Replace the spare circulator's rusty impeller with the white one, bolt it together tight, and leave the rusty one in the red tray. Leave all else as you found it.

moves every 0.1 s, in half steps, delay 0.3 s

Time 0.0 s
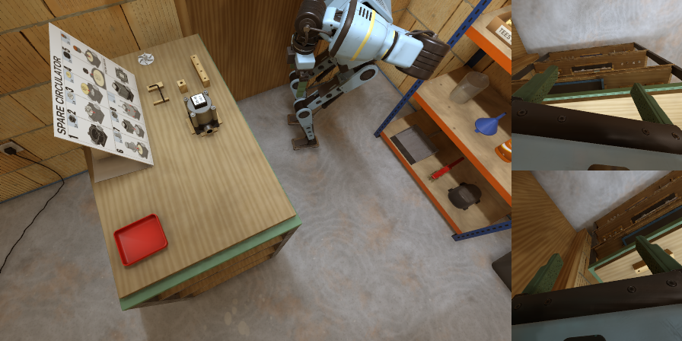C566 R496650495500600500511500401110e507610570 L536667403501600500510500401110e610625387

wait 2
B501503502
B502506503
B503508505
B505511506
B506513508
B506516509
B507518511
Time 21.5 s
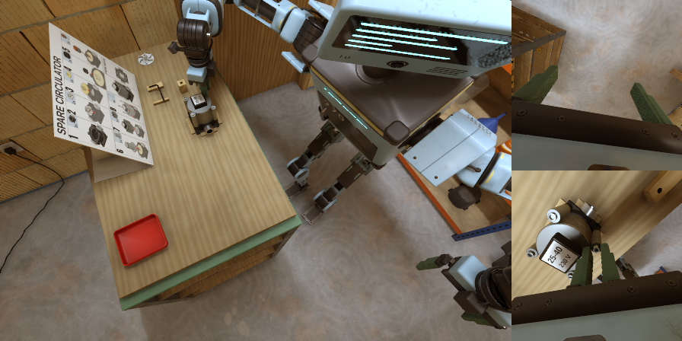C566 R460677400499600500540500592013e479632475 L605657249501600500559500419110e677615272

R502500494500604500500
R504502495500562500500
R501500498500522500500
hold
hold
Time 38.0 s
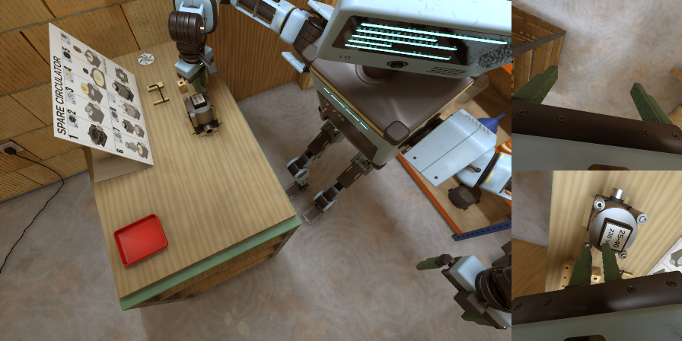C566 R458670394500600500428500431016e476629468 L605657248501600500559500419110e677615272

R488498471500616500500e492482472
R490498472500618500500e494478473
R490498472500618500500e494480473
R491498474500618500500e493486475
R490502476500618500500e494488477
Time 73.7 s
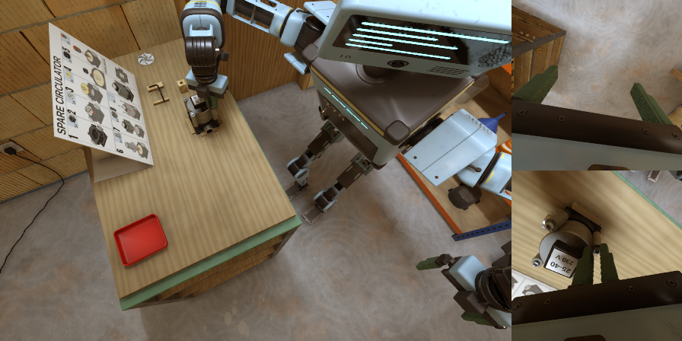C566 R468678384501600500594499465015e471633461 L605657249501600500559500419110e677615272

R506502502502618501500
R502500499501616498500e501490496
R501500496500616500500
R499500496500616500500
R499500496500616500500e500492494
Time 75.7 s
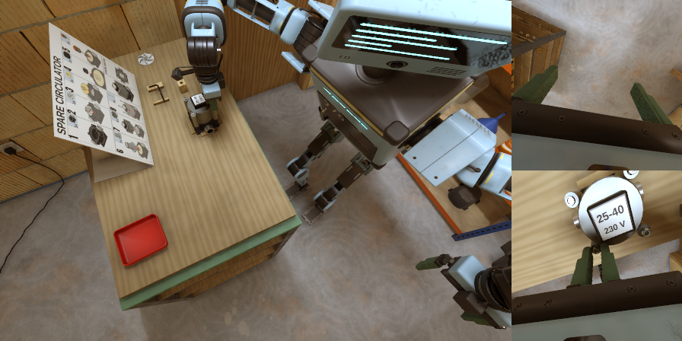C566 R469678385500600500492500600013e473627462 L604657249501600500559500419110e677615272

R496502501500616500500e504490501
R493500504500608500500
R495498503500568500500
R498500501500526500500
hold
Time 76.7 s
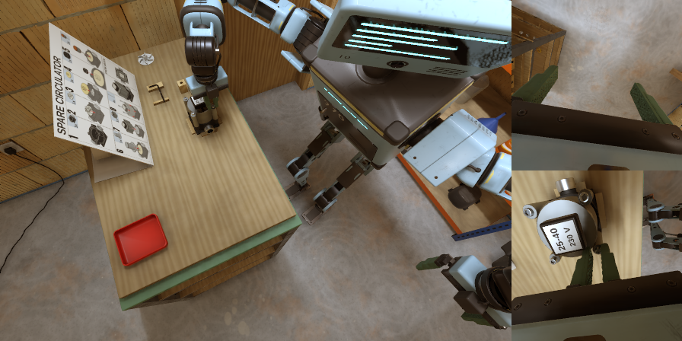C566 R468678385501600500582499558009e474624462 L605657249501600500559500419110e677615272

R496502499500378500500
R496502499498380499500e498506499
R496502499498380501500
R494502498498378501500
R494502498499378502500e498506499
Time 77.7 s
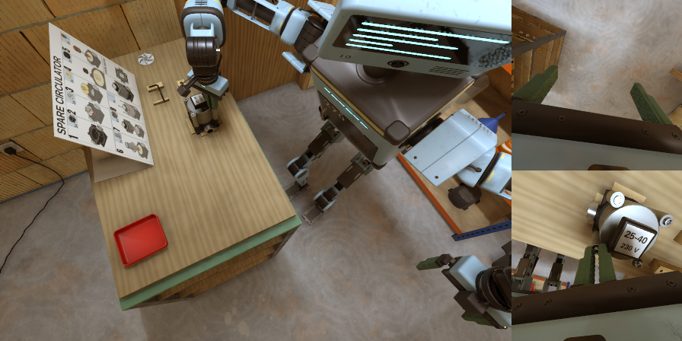C566 R468678385500600501404500529007e472629462 L605657249501600500559500419110e677615272

R494500498498380501500
R494500498500384500500e498504499
R496500499500384500500
R496500499498384501500
R496500499498384501500e500504500
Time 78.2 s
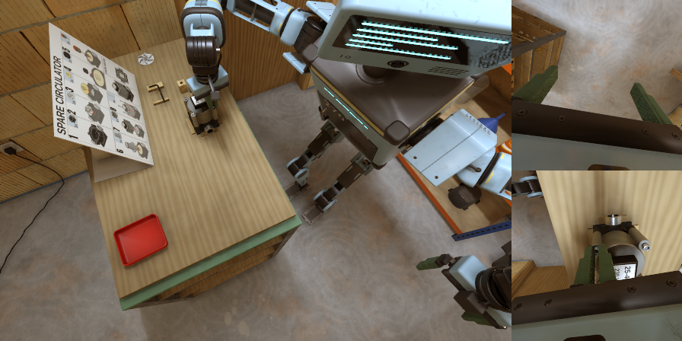C566 R468678385500600500431500428007e472630462 L605657249501600500559500419110e677615272

R496500499498386499500
R496500499500384500500
R496500499499384502500e499504498
R496500499499384502500
R496500499498386501500
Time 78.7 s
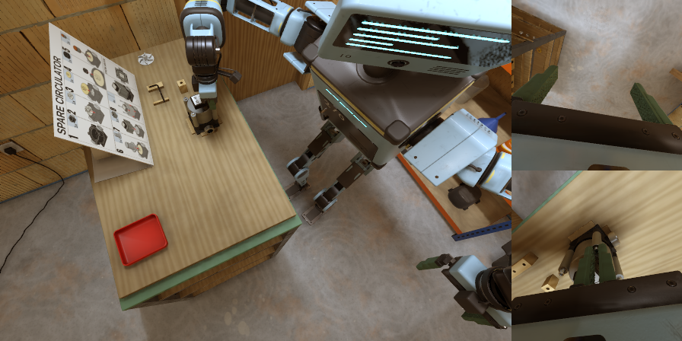C566 R468678385501600500530500405007e472632461 L605657249501600500559500419110e677615272

R496500499498436499510
R498500501500526500506e503492503
R501500502501590502500
R503500503501612502500
R505500504500616500500e503494505
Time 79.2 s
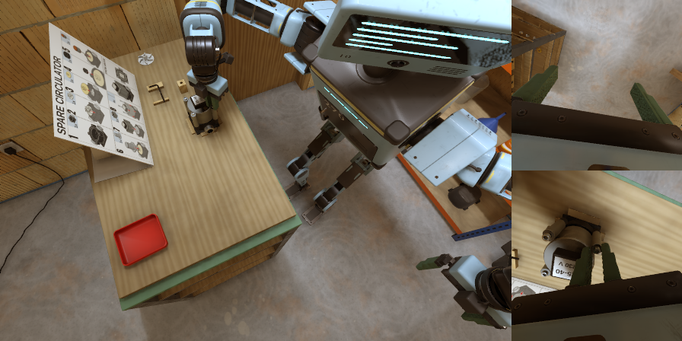C566 R468678384501600500578499438013e471632461 L605657248501600500559500419110e677615272

R504500499500616500500
R501500496500616500500
R500502494500618500500e501492498
R497500495500620500500
R497498497500620500500
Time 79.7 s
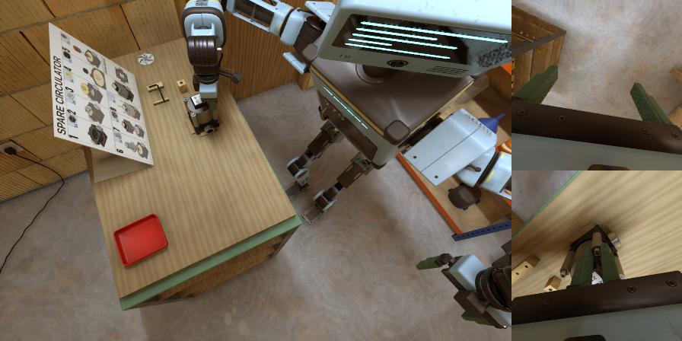C566 R469678384500600500485500401013e472631461 L605657249501600500559500419110e677615272

R497498497500620500500e501490496
R497500497500620500500
R496500499500622500500
R495500503500622500500e503492503
R498500508502620501500
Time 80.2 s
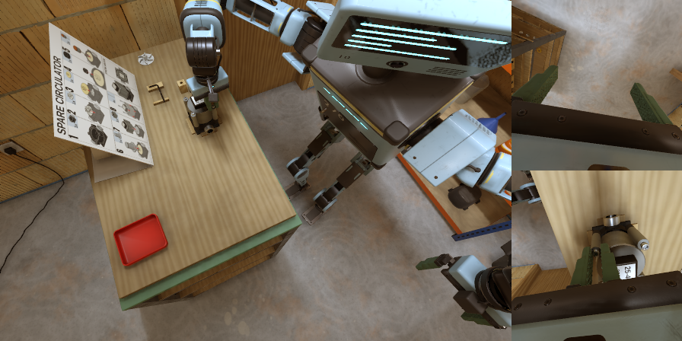C566 R468678383500600500405500470013e472629461 L604657249501600500559500419110e677615272

R503500511502618501500
R509500517502616499500e505498510
R508498509500616500500e505490504
R506502502502616501500e502490499
R502500499502616501500
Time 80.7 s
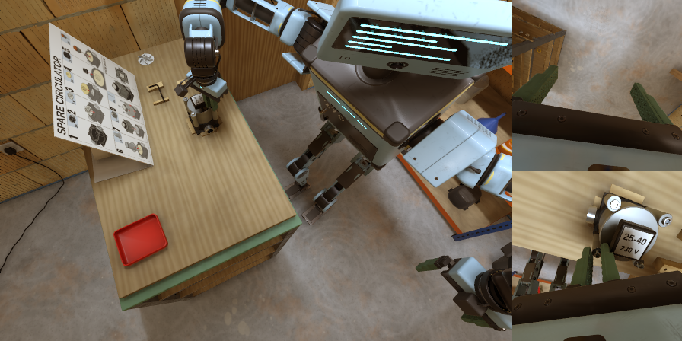C566 R468678384500600499430501572012e473628462 L604657249501600500559500419110e677615272

R501500496502614501500
R499500496500616500500e502486494
R499500496500620500500
R496500499500620500500
R493500504501614498500
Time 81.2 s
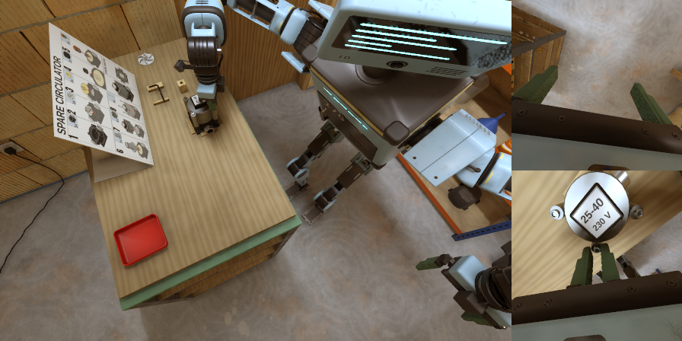C566 R469678384500600500530500595013e473625462 L604657249501600500559500419110e677615272

R494500505500576500500
R498500501500530500500
hold
hold
R500500500500450500486e501496498
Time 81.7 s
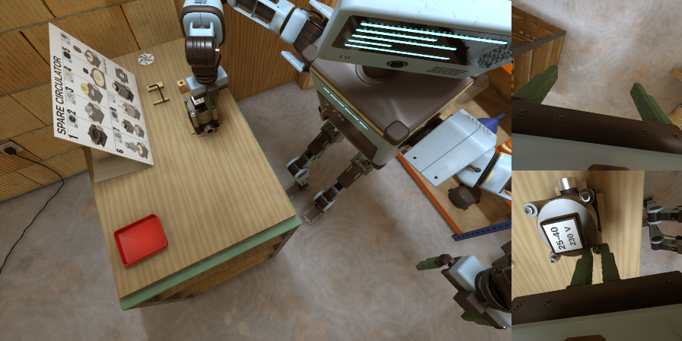C566 R468678384500600500589500546013e474625462 L604657249501600500559500419110e677615272

R500500500500400500500
R498500499500380500500
R496500499498380499500e498506499
R496500499498380501500
R496500499498380501500
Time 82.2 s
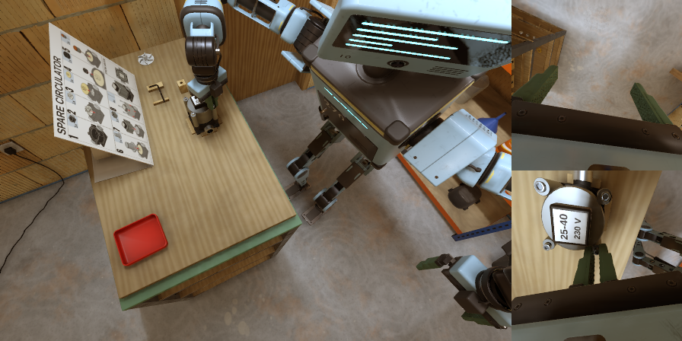C566 R468678385501600501549499587008e473625462 L605657249501600500559500419110e677615272

R496500499498380501500e499506498
R496500499499380502500
R496500499499378502500
R496500499498378499500e499506502
R496500499498380499500
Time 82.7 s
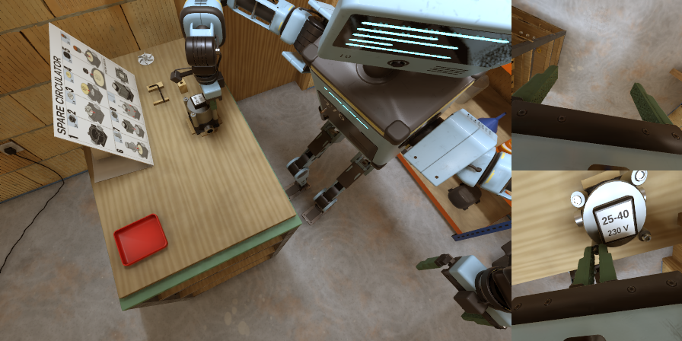C566 R468678384500600500443500582008e473627462 L605657249501600500559500419110e677615272

R496500499498380501500
R496500499499380502500e498506499
R496500499499380502500
R496500499500382500500
R496500499498384499500e499506502
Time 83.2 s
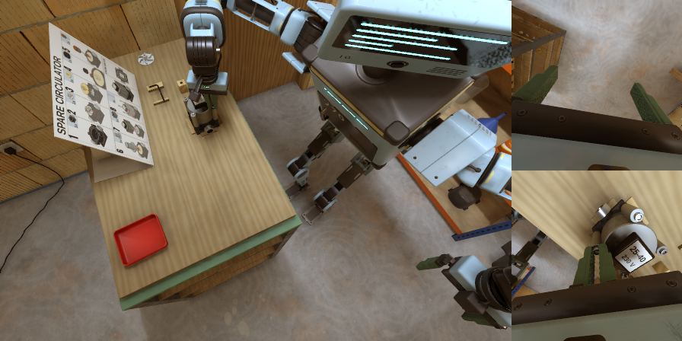C566 R468678384500600500401500484008e472629462 L605657249501600500559500419110e677615272

R496500499498384499500
R494500498498386501500e501500502
R494500498498386501500
R494500498499386502500
R494500498499386502500
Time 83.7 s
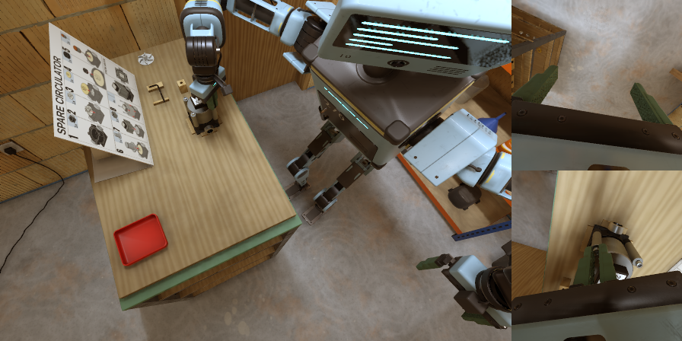C566 R468678384501600500468500405008e472630462 L605657249501600500559500419110e677615272

R494500498498386499500e499504502
R494500498498384499500
R494500498498384501500
R496500499499436502510
R498500501499528502505e503494503
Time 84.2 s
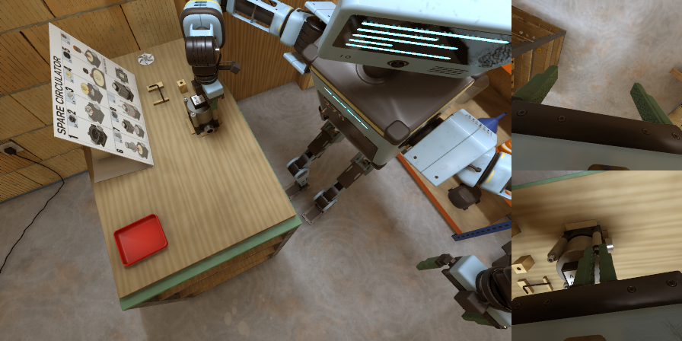C566 R468678385501600500567499426008e472632461 L605657249501600500559500419110e677615272

R501500502499592502500
R503500503499614502500
R505500504500616500500e502494501
R504500501500616500500
R501500496500616500500
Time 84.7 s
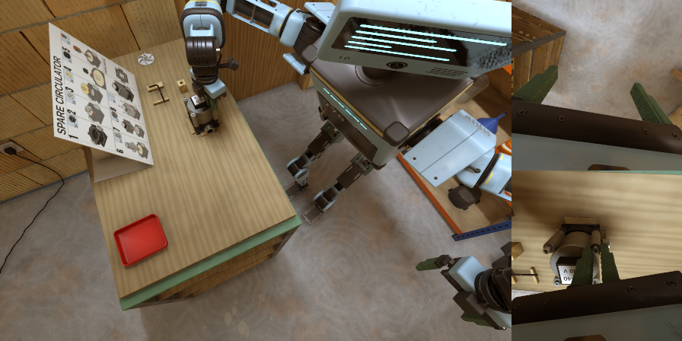C566 R468678384500600500548500412013e472632462 L604657248501600500559500419110e677615272

R500502494501618498500e501488496
R497500495500620500500
R497498497500622500500
R497498497500620500500
R497500497500620500500e501490496
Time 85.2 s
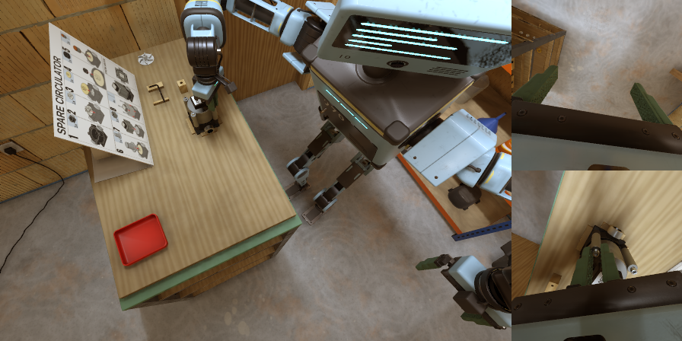C566 R468678384500600500444500417014e472630461 L604657248501600500559500419110e677615272

R497500497502620501500
R495500503500620500500
R498500508500620500500e506492508
R503500511502618501500
R509502517502616499500
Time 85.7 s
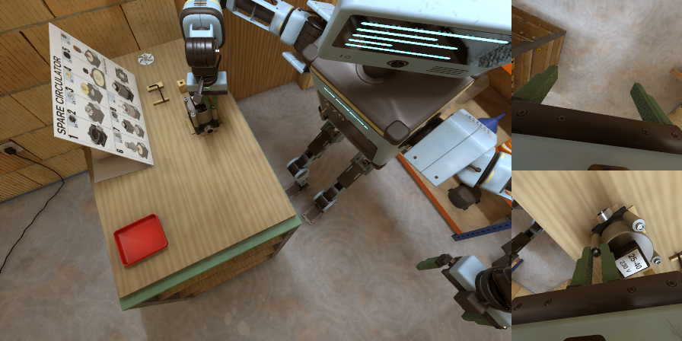C566 R468677383500600500401500514014e472628461 L605657248501600500559500419110e677615272

R510502516502616501500
R505500504502616501500e502492501
R503500497502616501500
R502500494500616500500e502486494
R499500496500618500500
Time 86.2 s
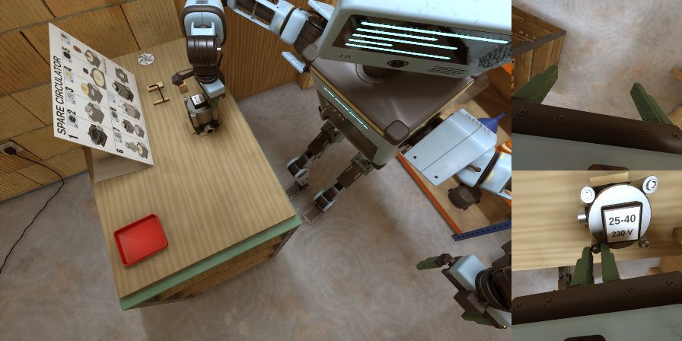C566 R469678385500600500476500597013e473627462 L604657249501600500559500419110e677615272

R497498495500620500500
R496500499501620498500e502492501
R494500505501614498500
R494500505500576500500
R498500501500530500500
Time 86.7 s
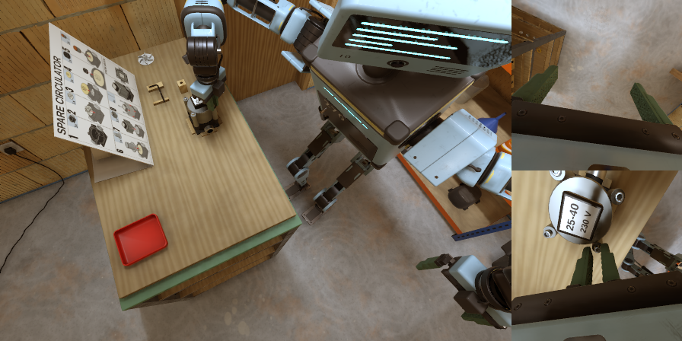C566 R468677384500600500568500573013e473624461 L604657249501600500559500419110e677615272

hold
hold
R500502500500450500486
R500502500500400500500e498504499
R494502498498380501500
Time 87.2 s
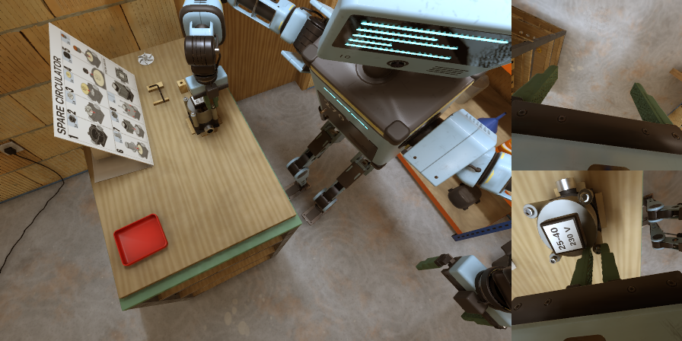C566 R468677384501600500589500546013e474624462 L604657249501600500559500419110e677615272

R496502499499378502500
R496502499498380501500e499506498
R496502499498380499500
R496502499498378499500
R494502498498378501500e498508499
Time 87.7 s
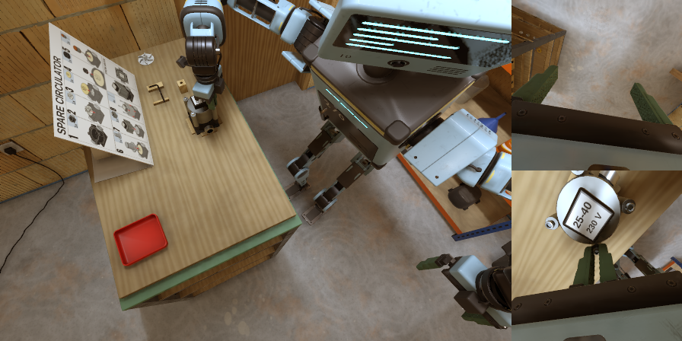C566 R468677385500600500507499600008e473626462 L605657249501600500559500419110e677615272

R494502498498378501500
R494502498498380501500e500502500
R494502498498380501500
R494502498498378501500
R494502498498378501500
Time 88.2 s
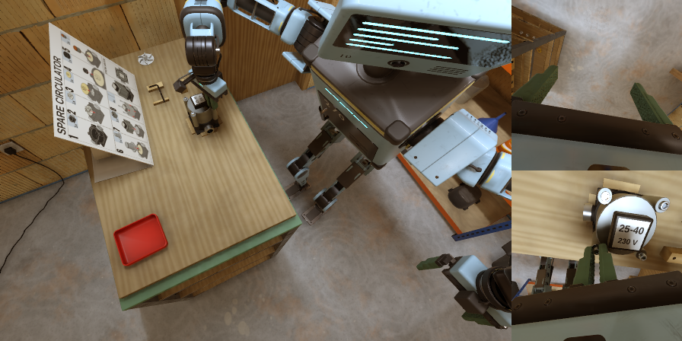C566 R468677385501600500413500549008e473627462 L605657249501600500559500419110e677615272

R494502498499380502500e499504502
R494502498499382502500
R494502498500384500500
R494502498498384499500e499504502
R494502498498384501500
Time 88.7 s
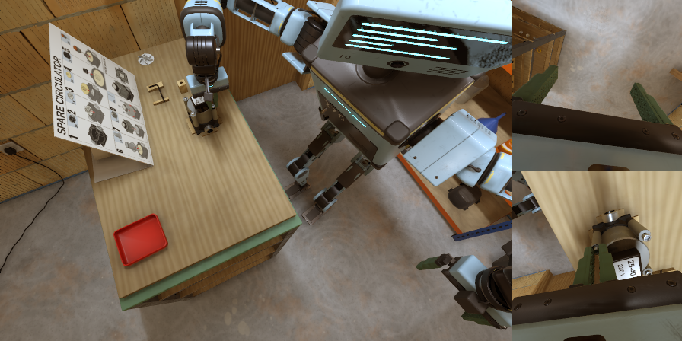C566 R468677385500600500417500444008e472629462 L605657249501600500559500419110e677615272

R494500498498386501500
R494500498499386502500
R496500499498384501500e500504500
R496500499498384499500
R496500499500384500500
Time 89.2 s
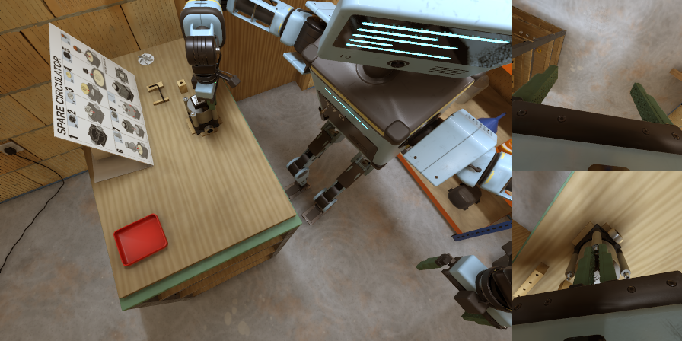C566 R468677385500600500509500400008e472631461 L605657249501600500559500419110e677615272

R496500499499384502500e500500500
R496500499498436501510
R498500501499528502505
R501502502500592500500
R503502503500612500500
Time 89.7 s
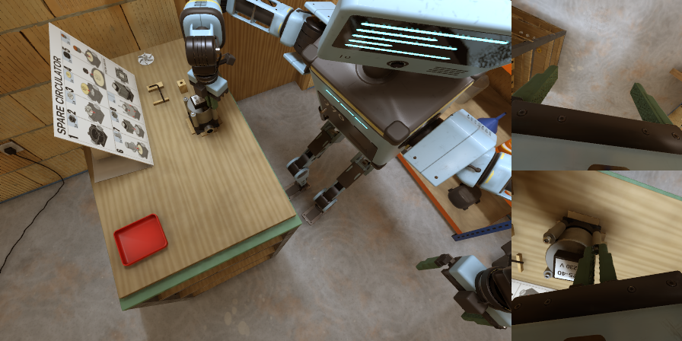C566 R468677384500600500585500448012e472632461 L605657249501600500559500419110e677615272

R505500504502616501500e501494502
R504500501500616500500
R501500496500616500500e502486499
R499502496500618500500
R497498495500620500500
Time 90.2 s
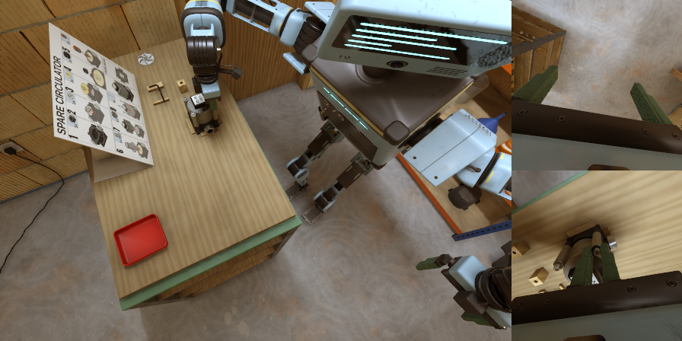C566 R469677385500600500506500400013e472631462 L605657249501600500559500419110e677615272

R497498495500620500500
R497500497500620500500e501490496
R497500497500620500500
R496500499502620501500
R496500501502622501500e502490501
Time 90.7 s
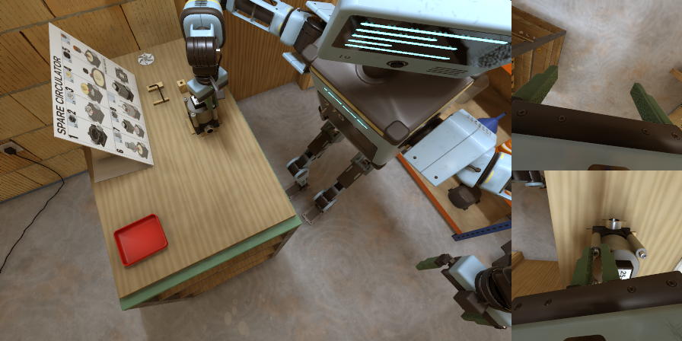C566 R468677384500600500413500450014e472629461 L604657249501600500559500419110e677615272

R498500506500620500500
R503500511500618500500
R509502517502616501500
R506500508502616501500e504490501
R504500501502616499500e502488499
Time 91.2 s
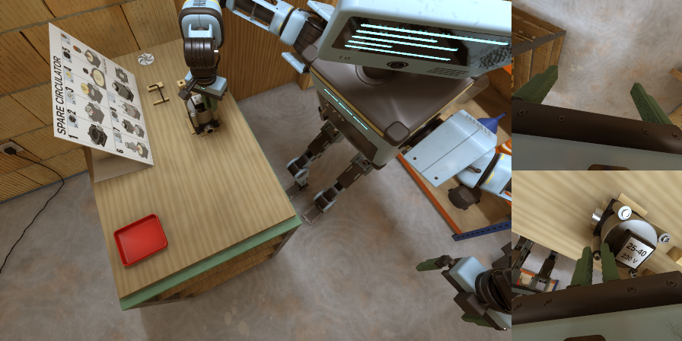C566 R468678384500600500417500555013e473628462 L604657248501600500559500419110e677615272

R503498497500616500500
R501500496500616500500e501490496
R499500496502616501500
R499500496502618501500
R496502499500620500500e502492499
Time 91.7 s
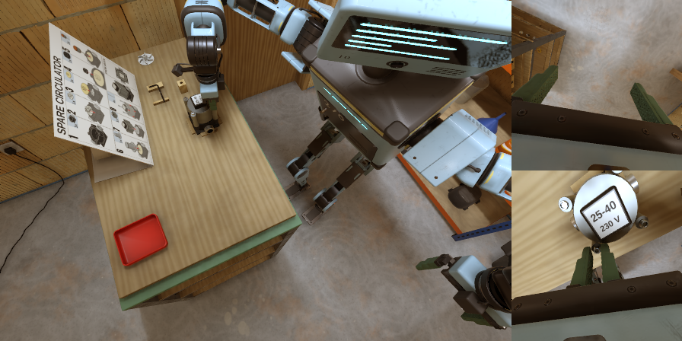C566 R469677384500600500509500600013e473625462 L604657249501600500559500419110e677615272

R493500504500616500500
R494498505500576500500
R498500501500530500500
hold
hold
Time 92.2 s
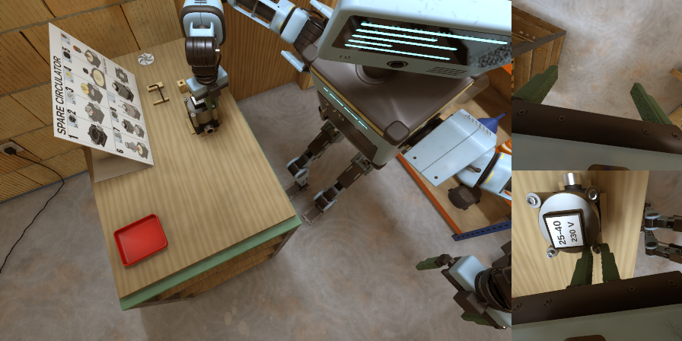C566 R468677384500600500588500548014e474624462 L605657249501600500559500419110e677615272

R500502500500450500486
R500502500500402500500e499502502
R498502501500386500500
R494500498498384499500
R494500498498384501500
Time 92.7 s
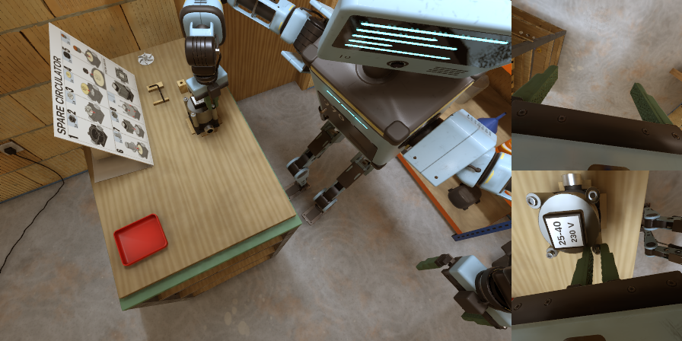C566 R468678385500600500568499574009e474624462 L605657249501600500559500419110e677615272

R494500498498384501500e499504502
R494500498498382501500
R494500498498382501500
R494500498498384501500e499506498
R494500498498384501500
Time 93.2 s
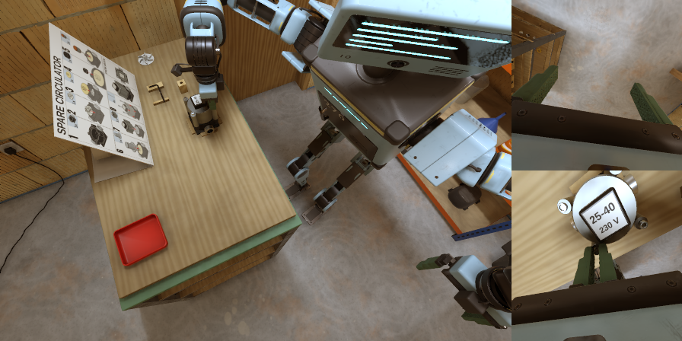C566 R468678385501600500467500595008e473626462 L605657249501600500559500419110e677615272

R494500498498384501500
R494500498498384501500e500502500
R494500498499382502500
R494500498499382502500
R494500498498384501500
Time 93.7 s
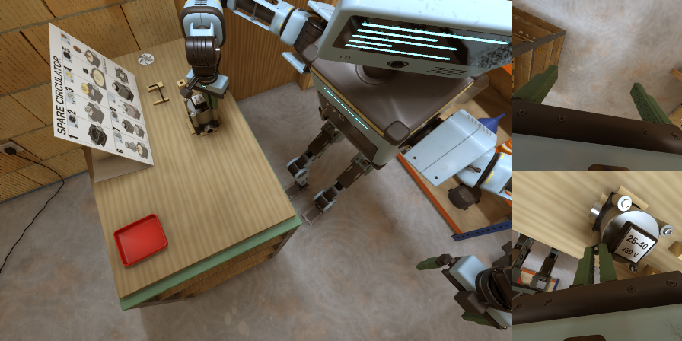C566 R468678385501600500401501516008e473628462 L605657249501600500559500419110e677615272

R494500498498384499500e499504502
R494500498498384499500
R494500498499384502500
R494500498498384501500e500502500
R496500499498382501500
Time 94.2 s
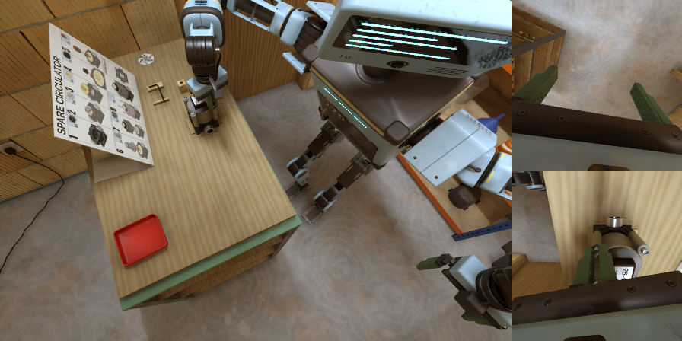C566 R468677385501600500439501420008e472630462 L605657249501600500559500419110e677615272

R496500499498384501500
R496500499499384502500
R496498499500384500500e498504499
R496496499498382499500
R496494499498382501500e500502500
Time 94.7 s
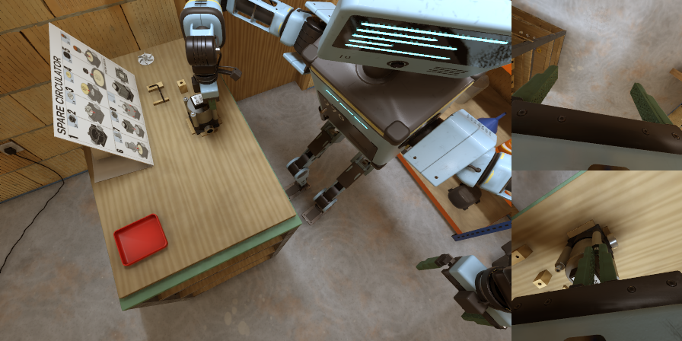C566 R468677385500600500541500409008e472632461 L605657249501600500559500419110e677615272

R496492499498392501500
R496494499499432502500
R498498499502474501500
hold
hold
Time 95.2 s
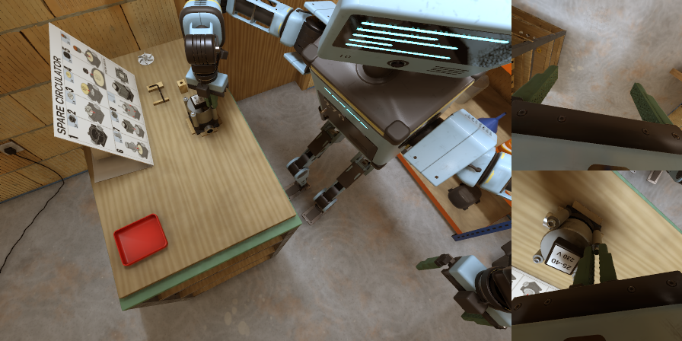C566 R468676384501600500598499479008e471633461 L605657249501600500559500419110e677615272

R498502499498502501510
R498506499498502501504
hold
hold
hold
